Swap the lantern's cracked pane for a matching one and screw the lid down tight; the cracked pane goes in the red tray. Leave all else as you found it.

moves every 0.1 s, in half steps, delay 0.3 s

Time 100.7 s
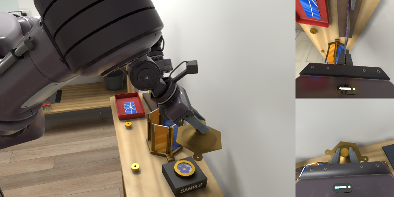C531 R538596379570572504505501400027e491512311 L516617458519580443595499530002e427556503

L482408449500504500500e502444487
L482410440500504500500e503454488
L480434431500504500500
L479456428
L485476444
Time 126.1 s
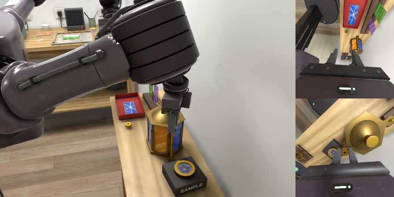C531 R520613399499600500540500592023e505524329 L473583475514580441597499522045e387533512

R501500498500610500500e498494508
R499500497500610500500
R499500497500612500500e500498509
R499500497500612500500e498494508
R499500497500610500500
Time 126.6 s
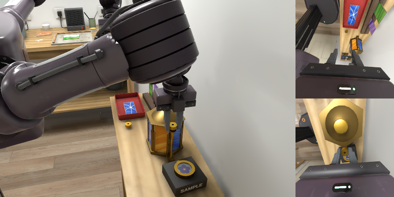C531 R521613399500600501599500511023e504524329 L473583475514580441597499522045e387533512

R499500497500610500500e507514503
R499500497500610500500e503502508
R499500497500604500512e500496509
R499500497500566500500
hold
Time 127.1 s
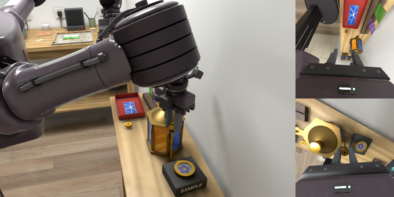C531 R521614399500600500559500420023e505525329 L473583475514580441597499522045e387533512

hold
hold
hold
R498498499500492500500
R498498499500454500500
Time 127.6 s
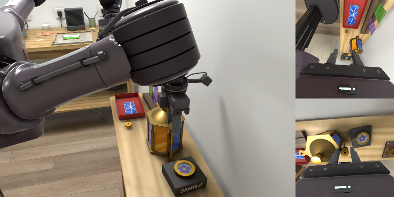C531 R521614399500600500524500403035e505524329 L473583475514580441597499522045e386533512

R499500497500412500500e494486508
R497500496500394500500
R496498498500390500500e491480509
R498498499500390500500
R498498499500388500500
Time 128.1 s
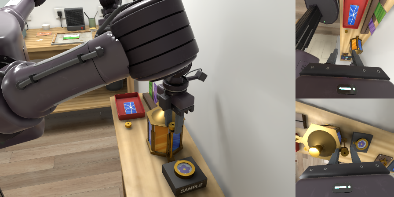C531 R521614399500600500563500423035e504523329 L473583475514580441597499522045e386533512

R499498497500388500500e490480511
R499500497500390500500e497492507
R498498499500390500500
R497500496500390500500e503504504
R497500496500390500500
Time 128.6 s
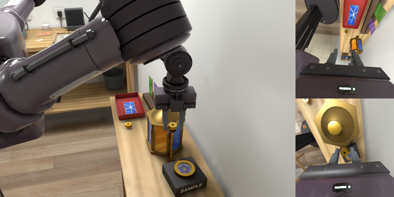C531 R521614399500600500599500516035e501518331 L473583475514580441597499522045e386533512

R499500497500390500500e501500503
R499498497500390500500e504504502
R499498497500390500500
R499500497500388500500e503504504
R499498497500388500500
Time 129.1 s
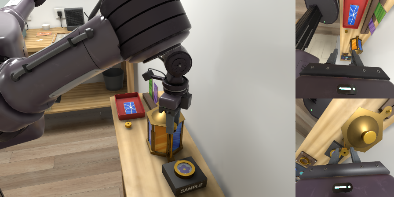C531 R521614399500600500536500593035e501517331 L473583475514580441597499522045e387533512

R499498497502390501500e503504504
R498498499502390501500
R499500497500390500500e502500505
R499500497500390500500e505506504
R499498497500388500500
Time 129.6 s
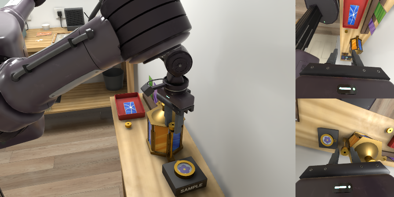C531 R521614399499600500437500578035e501518331 L473583475514580441597499522045e386533512

R499498497500388500500e503504504
R496498498500390500500
R498500499500390500500e503504504
R499500497500388500500
R499500497500396500465
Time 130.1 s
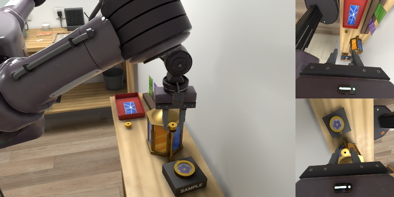C531 R521614399500600499401500484035e501518331 L473583475514580441597499522045e386533512

R499498497500436500500
R499498497500476500500
hold
hold
hold
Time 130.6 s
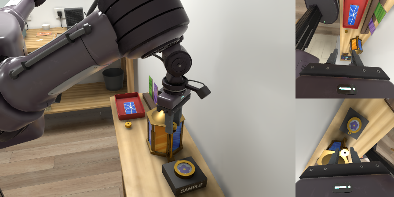C531 R521614399500600499444500417035e501516332 L473583475514580441597499522045e386533512

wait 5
R500500500
hold
hold
R500500500500546500500
R500500500500592500500
R500500500501610498500
R500500500501612498500
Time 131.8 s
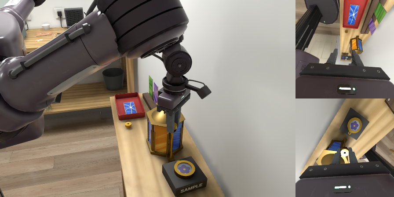C531 R521614399500600499444499417023e501516332 L473583475514580441597499522045e387533512

R500500500501612498500
R500500500501612498500
R500500500501612498500e507516499
R500500500501612498500e500500504
R500500500501612498500e500498504
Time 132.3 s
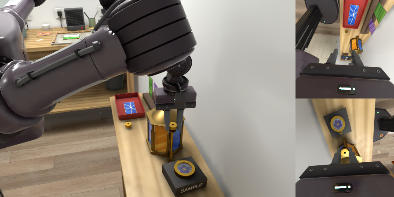C531 R521614399500600499400500498023e504522330 L473583475514580441597499522045e387533512

R502500501501612498500
R502500501501614498500e502500505
R502500501501612498500
R503500499499612497500e502502505
R503500499498612499500e498496508
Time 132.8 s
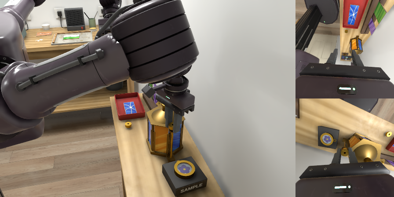C531 R520614399499600500448500585023e505524329 L473583475514580441597499522045e387533512

R501500498500614500500
R501500498500612500500e503506504
R501500498498612499500e499494506
R501500498498612499500
R501500498500612500500e501498507
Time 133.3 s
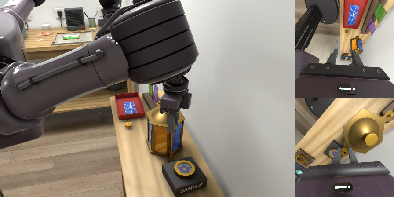C531 R520614399499600500548500588023e505525329 L473583475514580441597499522045e387533512

R501500498500610500500e498492508
R501500498500610500500
R501500498500612500500e499500506
R501500498500612500500e498496508
R499500497500610500500
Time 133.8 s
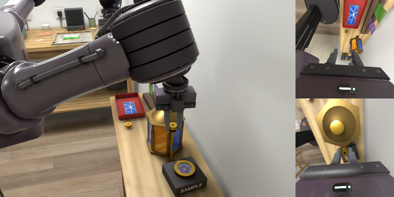C531 R521614399500600500600500502023e504524329 L473583475514580441597499522045e387533512

R499500497500610500500e508516502
R499500497500604500512
R499500497500564500500
R498500499500524500500
hold
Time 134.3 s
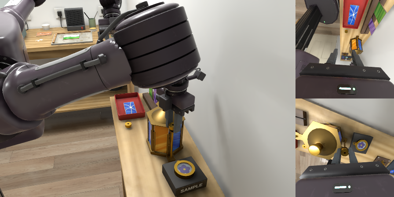C531 R521614399500600500552500414023e505526329 L473583475514580441597499522045e387533512

hold
hold
R497498496500490500500
R499498497500452500500e497490507
R499498497500412500500
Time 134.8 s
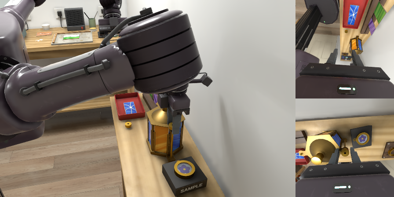C531 R521614400500600500524500403035e506527329 L473583475514580441597499522045e387533512

R498498499500394500500
R498500499500390500500e494482508
R499500497500390500500
R499498497500388500500e491478509
R496498498500388500500
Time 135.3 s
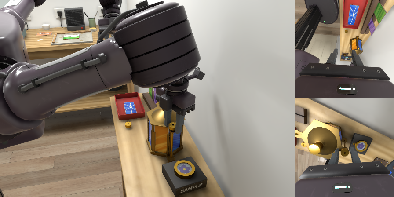C531 R521614400500600500572500430035e505525329 L473583475514580441597499522045e386533512

R496498498500390500500
R499500497500390500500e491482509
R499500497500390500500e495488506
R499498497500390500500
R499498497500390500500e500498504
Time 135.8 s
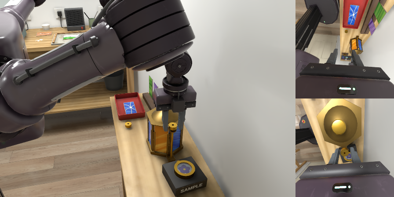C531 R521614399500600500596500527035e502520331 L473583475514580441597499522045e386533512

R499498497500390500500e504508500
R497500496500390500500
R499500497502390501500e503504504
R498498499502390501500
R499500497500388500500e502502505
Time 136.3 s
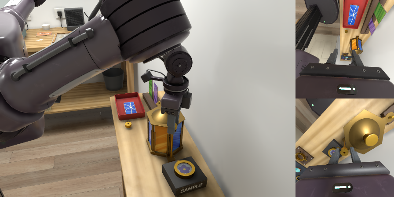C531 R521614399500600500525500597035e502518331 L473583475514580441597499522045e386533512

R499500497500396500500
R499498497500436500500e503504504
R499498497501478498500
hold
R496500498500500500465
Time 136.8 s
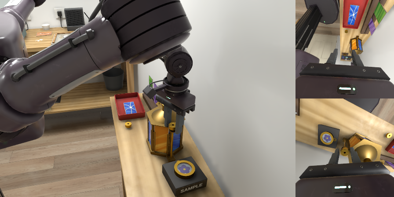C531 R521614399499600500430500571035e501518332 L473583475514580441597499522045e386533512

hold
hold
R499498497
hold
hold
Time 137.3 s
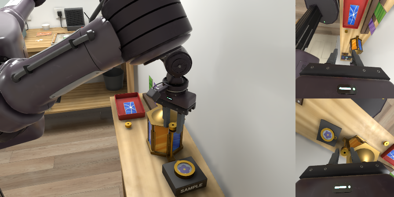C531 R521614399500600500423500564035e502518331 L473583475514580441597499522045e386533512

R499498497500508500500
R499498497500546500500
R499498497500588500500
R498498499500606500500e510518498
R498498499500610500500
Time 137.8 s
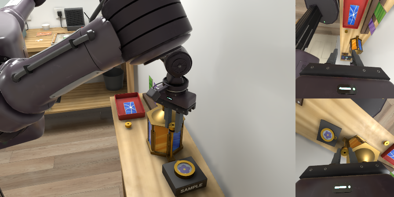C531 R521614399500600499424500566024e502518331 L473583475514580441597499522045e386533512

R498498499501612498500
R498498499501612498500e510518498
R498498499500610500500e503504504
R498498499502610501500e500498504
R498498499500610500500
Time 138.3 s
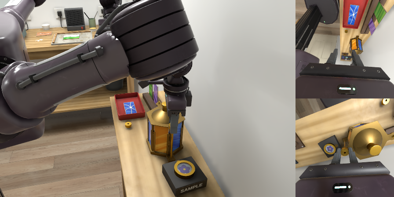C531 R521614399500600500509500600024e504523330 L473583475514580441597499522045e386533512

R500498500500610500500e502502505
R499498502501612498500e499496506
R499498502501612498500
R500498500500610500500e499498506
R500498500502610501500e497494505
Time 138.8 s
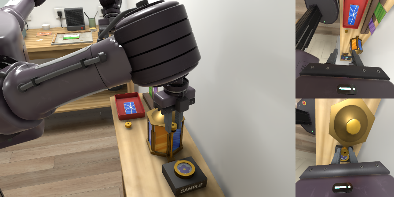C531 R521614399500600500591500542024e505524329 L473583475514580441597499522045e386533512

R500498500501610498500
R500498500501610498500e502500505
R500498500501610498500e499496506
R500498500501602498512
R500498500500564500500
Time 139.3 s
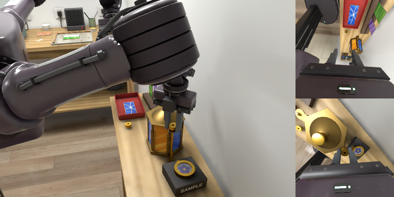C531 R521614399500600500582500443024e505525329 L473583475514580441597499522045e387533512

R500498500500524500500
hold
hold
R497500496
hold
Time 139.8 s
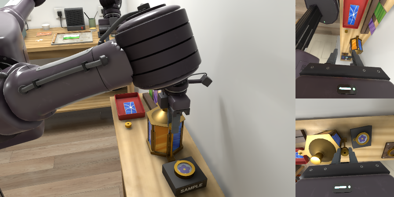C531 R521614399500600500525500403030e505526329 L473583475514580441597499522045e387533512

hold
hold
R499498497500454500500e497488507
R499498497500408500500
R498498499500390500500e492482507
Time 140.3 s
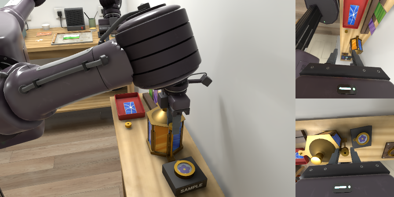C531 R521614400500600500525500403036e505526329 L473583475514580441597499522045e386533512

R496500498500390500500
R499500497500390500500e493482510
R499498497500390500500
R496498498500390500500e490480511
R496500498500388500500e497490507
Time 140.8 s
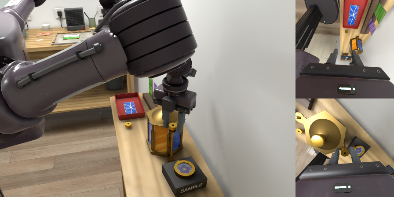C531 R521614400500600500590500456036e504522330 L473583475514580441597499522045e386533512

R499498497500388500500
R499498497500390500500
R499500497500390500500e503506504
R497500496500390500500
R499500497500390500500e503504504
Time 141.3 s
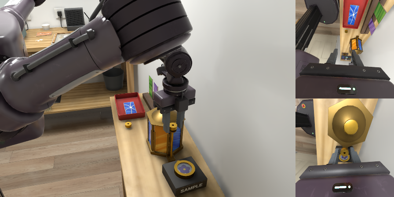C531 R521614400500600500583500556036e502518331 L473583475514580441597499522045e386533512

R499498497500388500500
R499498497500390500500e500500504
R499498497500390500500e504506502
R499500497500388500500
R499500497500396500500e505504504
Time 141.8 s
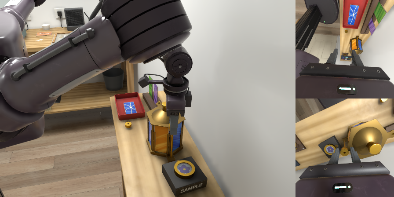C531 R521614399500600500493500600036e501518331 L473583475514580441597499522045e386533512

R496498498500436500500
R496498498500478500500
R499498497
R499500497500500500465
hold
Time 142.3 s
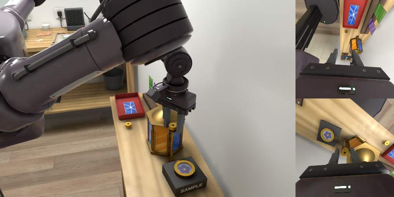C531 R521614399500600499423500564036e502518331 L473583475514580441597499522045e386533512

hold
hold
hold
hold
R499498497502508501500
R499498497502546501500
